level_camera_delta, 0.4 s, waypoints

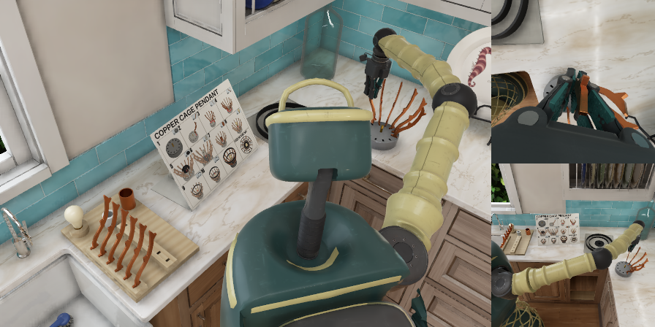R 516 975 1535, -2 100 4, 90 0 44, 5. Base. Camera 1143, 1 66 75, 100 -1 0

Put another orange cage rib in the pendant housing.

R501509499500500500495 B500500500
